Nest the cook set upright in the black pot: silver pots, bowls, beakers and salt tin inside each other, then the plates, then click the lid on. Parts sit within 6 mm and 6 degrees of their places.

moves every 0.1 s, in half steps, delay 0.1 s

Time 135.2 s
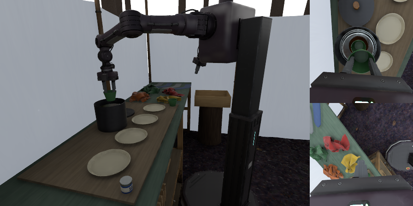C518 R589553614480595523562531428000e675467596 L431560490501600500597500476044e478473437

L497498500502502501500
hold
hold
hold
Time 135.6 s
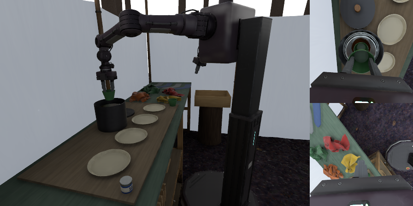C518 R590553614480595523562531428000e675467596 L429559492500600500596500473044e478472440

hold
L500514500
L500534497498500499500
L498556496
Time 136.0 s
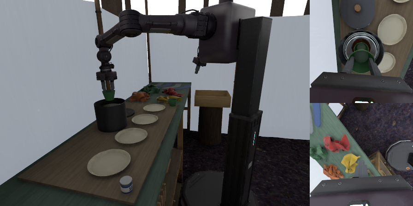C518 R590553614480595523562531428000e675467596 L429561493500600500596500473044e478472440

L500574497
L501582498
L501580498500500500500
L500566497
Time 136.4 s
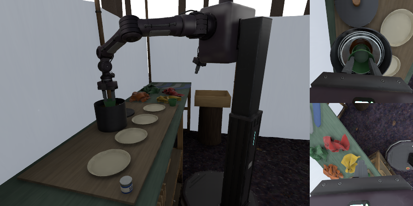C518 R590553614480595523562531428000e675467596 L429576492501600499596499473044e477477445

L501548498
L502530497
L502520497
L500510497
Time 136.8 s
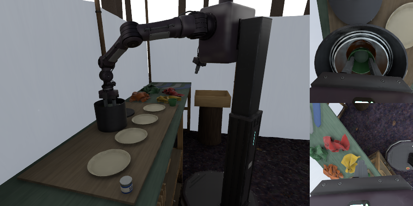C518 R590553614480595523562531428000e675467596 L429588492501600499596499473044e476482449

hold
hold
L501502498500500500490
L501502498500502500490
L501502498500502500490
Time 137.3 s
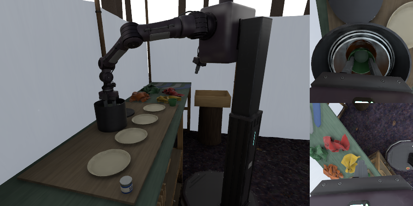C518 R590553614480595523562531428000e675467596 L429589492501600499596499473044e476483449

hold
L501502496500502500490
L501494496500502500466
L501476498500506500500e500484500
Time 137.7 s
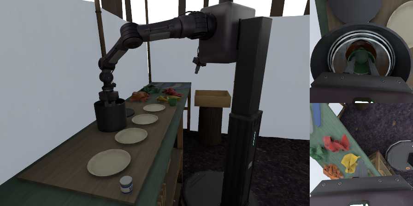C518 R590553614480595523562531428000e675467596 L429590492501600499596499472034e476483449

L503454500500510500500e501472493
L504430501502514501500
L509416505500518500500
L528422519500520500500
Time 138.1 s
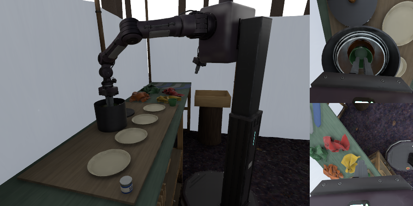C518 R590553614480595523562531428000e675467596 L429580493500600500594500465005e476478446

L548440535500520500500
L566468552500520500500
L577494563500522500500
L582510567500524497500
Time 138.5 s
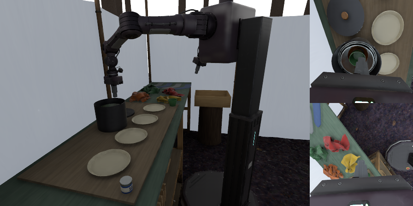C518 R590553614480595523562531428000e675467596 L439567500500600500587500451000e477473442

L583514570501524498500e494498541
L584516568500522500500
L583516565500522500500
L583520565501524498500
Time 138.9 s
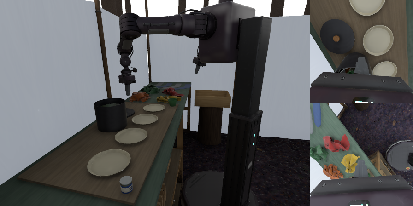C518 R590553614480595523562531428000e675467596 L457570516500600499577500436000e476474450

L582518567501524498500
L582518567500522500500e503506571
L581518566502522501500e505508578
L582518564502524501500e510512574
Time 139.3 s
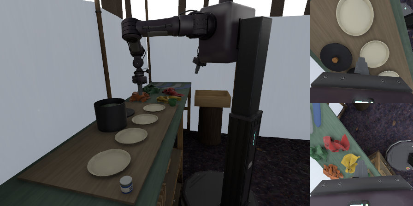C518 R590553614480595523562531428000e675467596 L476574532500600499564499423000e475476464

L583520565501524498500e517512582
Re499500502 L581520566501522498500
L581518566500522500500
L583518565500524500500
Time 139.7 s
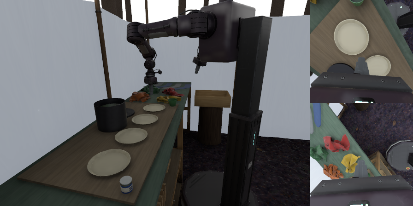C518 R590553614480595524562531428000e675467596 L494579547500600500549500413000e479479482

L582518567502524501500
L581518566503522500500e548514581
L581518566501522498500e557512580
L581518566500522500500e567516580
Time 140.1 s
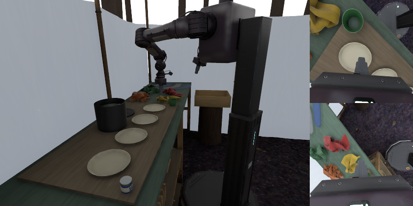C518 R590553614480595523562531428000e675467596 L513583562500600500533500405000e488483500

L579520562502522501500e572518577
L569530554502520501500
L555540543501516498500
L531544525501508498500
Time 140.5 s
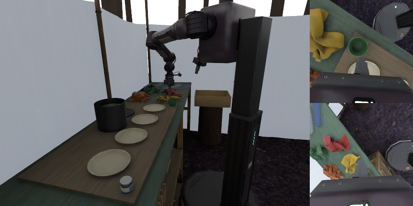C518 R590553614480595523562531428000e675467596 L530589577500600500516500401000e503487516

L512540507
L503522500
hold
hold
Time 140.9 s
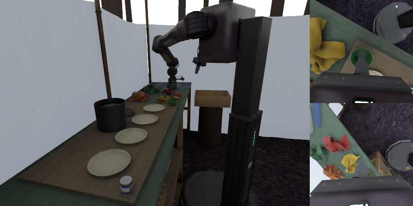C518 R590553614480595523562531428000e675467596 L534597581500600500513500401000e510492520

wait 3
L498500496
hold
L499498494
hold
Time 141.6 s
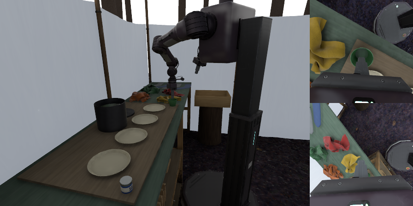C518 R590553614480595523562531428000e675467596 L534597581500600500513500401000e510492520

hold
hold
L500514497500500500540
L498526496500500500540
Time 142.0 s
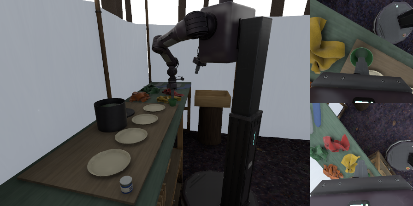C518 R590553614480595523562531428000e675467596 L534598581500600500513500401000e510492520

L499526494502500501540
L500518497502500501540
L501510496500500500540
L501504496500498500540
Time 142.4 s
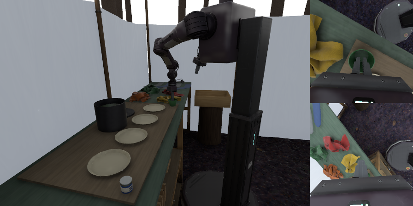C518 R590553614480595523562531428000e675467596 L534603580500600500513500401015e512495520

hold
L500498497500498500500
hold
L500498497500498500500
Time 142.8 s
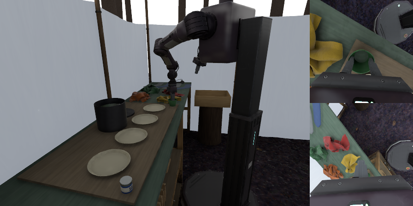C518 R590553614480595523562531428000e675467596 L534603580500600500514500401044e512496520

L500498497500496500500
L500496497
L498478496
L495456493503498500500
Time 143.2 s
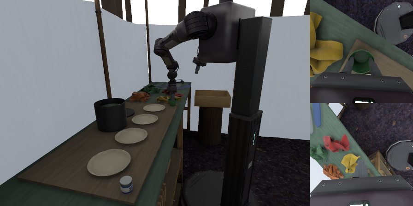C518 R590553614480595523562531428000e675467596 L534603580500600500516500401044e513496520

L480438480503494500500
L463430463500490500500
L443440450498484499500e439462457
L430458437498478499500e436468445
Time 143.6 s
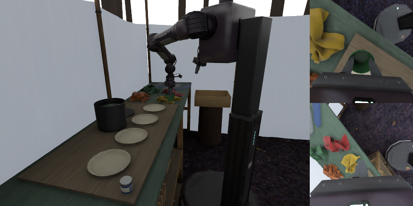C518 R590553614480595523562531428000e675467596 L530591577500600501521501402044e503489515

L423468432500476500500
L422470431500476500500
L422468431500476500500
L423468432500474500500
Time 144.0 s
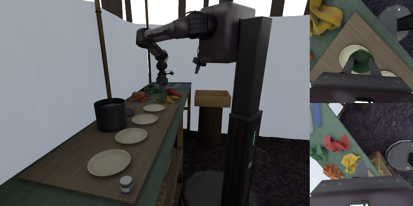C518 R590553614480595523562531428000e675467596 L513583563500600501538501407044e488483500

L422470431498474499500
L421470433498476499500
L423470432500476500500e476476430
L423470432500476500500
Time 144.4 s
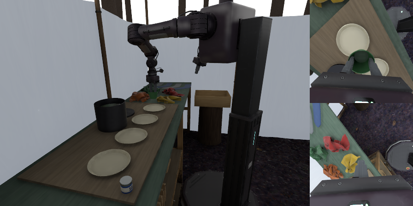C518 R590553614480595523562531428000e675467596 L493575546500600500557500418044e479479481

L422468431500476500500
L422468431500476500500
Re496500502 L422470431500476500500e495476438
L421470433500476500500e500472444
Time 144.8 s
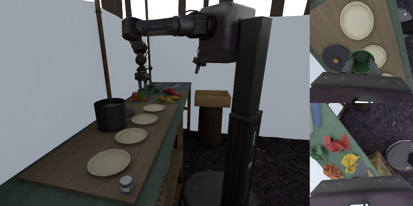C518 R590553614480595523562531428000e675467596 L476568531500600501571500430044e475475463

L421470433500474500500e504480447
Re496494502 L423474432498474499500e504490452
L422478431499476502500e505498458
L420482430499476502500e506496464
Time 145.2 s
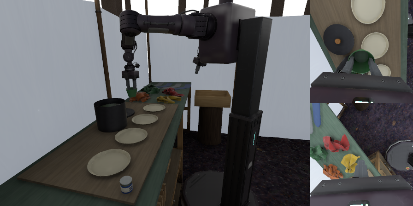C518 R590553614480595523562531428000e675467595 L458562517500600501584500445044e476470450

L420490427500476500500
L420492430500476500500
L422496431500476500500
L425498436500478500500
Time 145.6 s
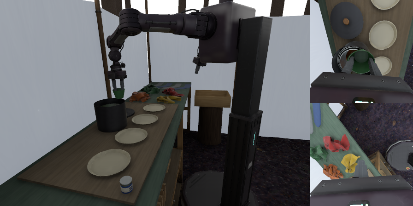C518 R590553614480595523562531428000e675467596 L440560501500600500592500462044e477470442

L443500450499482502500
L465500467499488502500
L482498484
hold
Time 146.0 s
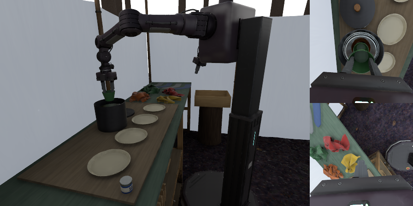C518 R590553614480595523562531428000e675467596 L429560492500600500596500473044e478471440

hold
hold
hold
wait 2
L503500500
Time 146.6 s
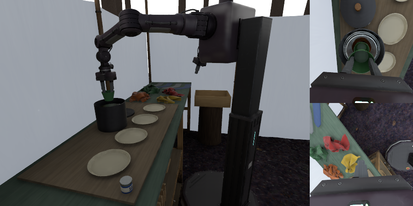C518 R590553614480595523562531428000e675467596 L428560492500600500596500473044e477471441

hold
hold
hold
L503518500
L503542500
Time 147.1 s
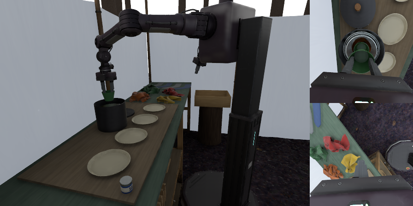C518 R590553614480595523562531428000e675467596 L429560492500600500596500473044e477471441

L504570498e497516520
L503588500e496524528
L501582498e496528528
L501566498e499524524
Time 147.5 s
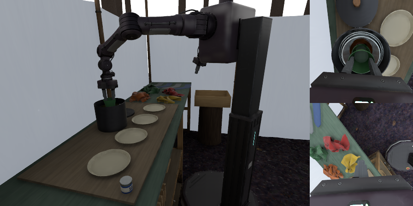C518 R590553614480595523562531428000e675467596 L429575493500600500596500473044e477475444

L501544498
L502528497
L502512497
hold
